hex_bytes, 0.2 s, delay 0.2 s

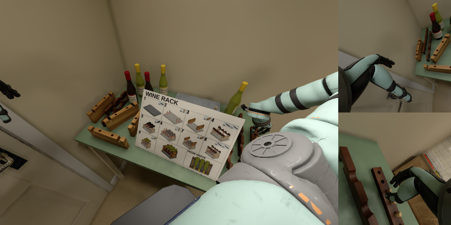R 462 535 355, 0 100 -2, 100 0 8, 24, tips 13 21 104, 20 57 105, 5 58 105. L -394 228 222, 0 100 0, 52 0 -85, 81, tips 13 10 103, 18 -89 104, 3 -90 105. Base. Head -32 46. Camera 607, 2 74 67, 100 -2 0

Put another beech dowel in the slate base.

7ED80E7F8800800800B31800800800800800800800800800800800800800800800000800800800800800800800800800800800800800800
